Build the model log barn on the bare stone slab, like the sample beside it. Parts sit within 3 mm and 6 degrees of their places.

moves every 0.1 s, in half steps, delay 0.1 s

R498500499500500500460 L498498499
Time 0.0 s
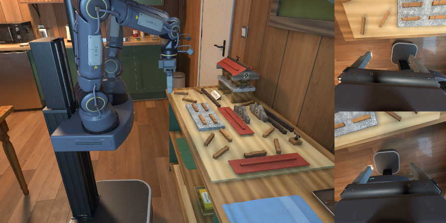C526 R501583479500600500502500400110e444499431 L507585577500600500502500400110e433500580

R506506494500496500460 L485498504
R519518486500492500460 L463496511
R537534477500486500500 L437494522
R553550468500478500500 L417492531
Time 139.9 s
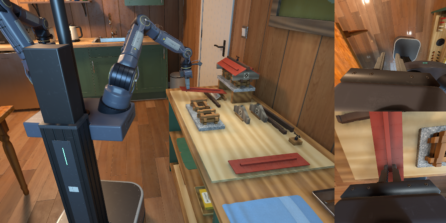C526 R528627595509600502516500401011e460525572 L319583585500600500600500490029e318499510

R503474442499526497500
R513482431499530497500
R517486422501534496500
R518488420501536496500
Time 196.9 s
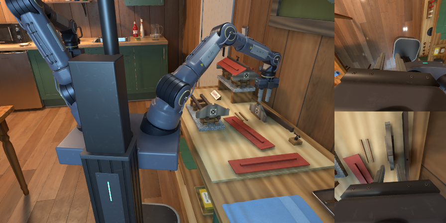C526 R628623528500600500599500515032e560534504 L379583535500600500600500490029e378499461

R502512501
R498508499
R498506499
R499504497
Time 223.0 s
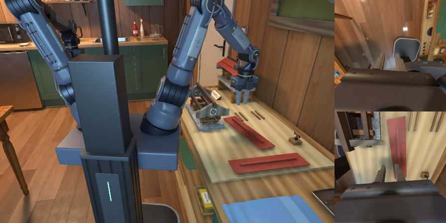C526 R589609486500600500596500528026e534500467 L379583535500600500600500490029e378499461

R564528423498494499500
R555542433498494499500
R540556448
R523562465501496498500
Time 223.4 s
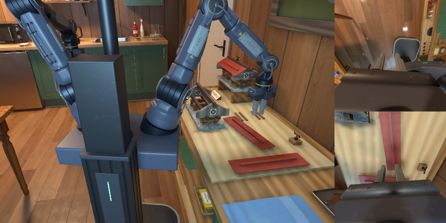C526 R602617471499600500595501533026e545507478 L379583535500600500600500490029e378499461

R512558482
R503548492
R499538497
R498528499
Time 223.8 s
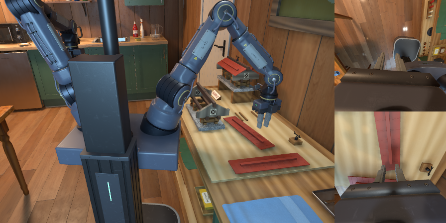C526 R604629467500600500594500534026e553513482 L379583535500600500600500490029e378499461

R498520499e513514513
R498514499
R498510499
R498508499
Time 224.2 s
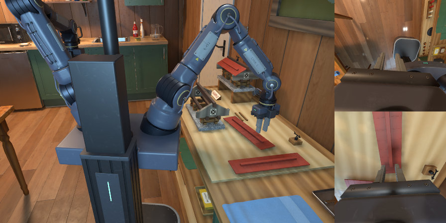C526 R604633467500600500594500534026e555516484 L379583535500600500600500490029e378499461

R499504497
R499502497
R500502500
hold
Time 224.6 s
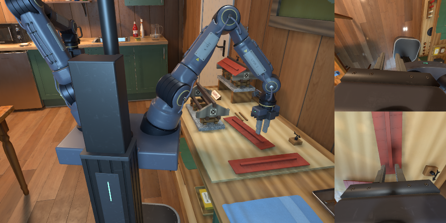C526 R604634467500600500594500534026e556516484 L379583535500600500600500490029e378499461

hold
R498498499
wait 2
R493502517
R487508537
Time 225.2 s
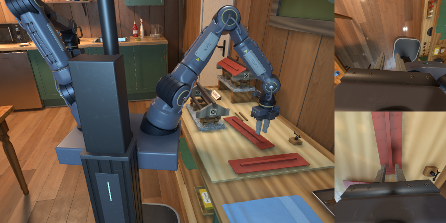C526 R604635469500600500594500534026e555516484 L379583535500600500600500490029e378499461

R477514562500502500500
R472520577
R472524580
R475528573
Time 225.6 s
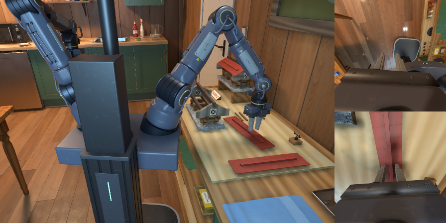C526 R599639484500600500594500533026e553517491 L379583535500600500600500490029e378499461

R482532548
R489532527e505522528
R496520509
hold
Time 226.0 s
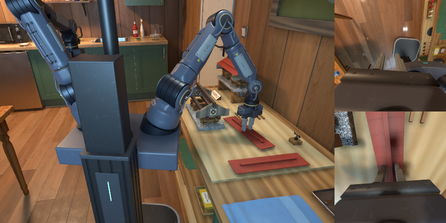C526 R596645491500600500594500533026e553521497 L379583535500600500600500490029e378499461

hold
R499498497500500500473
R499498497
hold
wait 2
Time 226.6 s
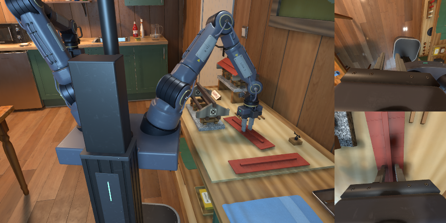C526 R597645491500600500594500533023e553521497 L379583535500600500600500490029e378499461

hold
hold
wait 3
R498478499
R498456499
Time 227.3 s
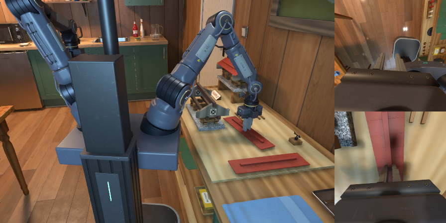C526 R596645491500600500594500533011e552520496 L379583535500600500600500490029e378499461

R498438499
R499430497
R498426499
R495426504499502502500
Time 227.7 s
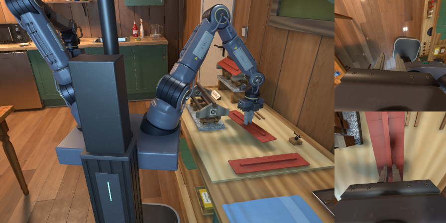C526 R597632491500600500594500533011e545512491 L379583535500600500600500490029e378499461

R484428516498504506500e460470485
R474432531497504512500
R460446552495504518500
R447460568493506522500
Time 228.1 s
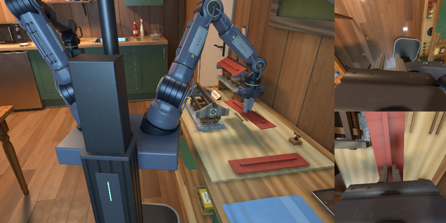C526 R593617496495600498595506531011e537507489 L379583535500600500600500490029e378499461

R438476581492508526500
R435484586493510529500
R432490589494510530500e492526555
R433490588494510530500
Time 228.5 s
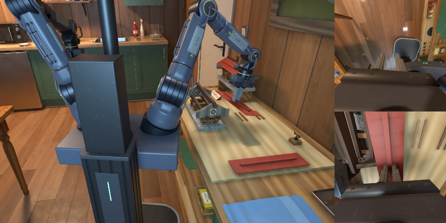C526 R580612513476597493594525524011e534510498 L379583535500600500600500490029e378499461

R441492576495508525500
R450492563495506521500
R460494548498506518500
R470496538500506514500
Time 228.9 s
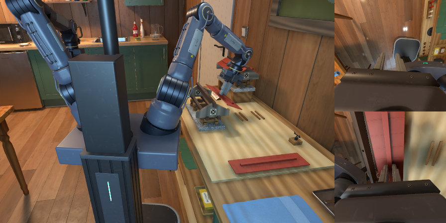C526 R568611528459591491589542518011e534515506 L379583535500600500600500490029e378499461

R477498530499504512500
R482498524499502509500
R487498515
R491500510501502503500
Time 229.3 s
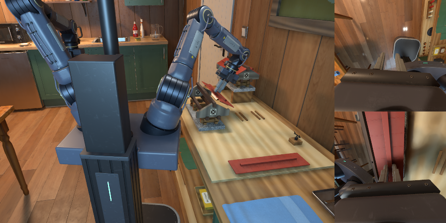C526 R564611535452587491586549515011e534517508 L379583535500600500600500490029e378499461

R494502506
R496504502
R498504499
hold
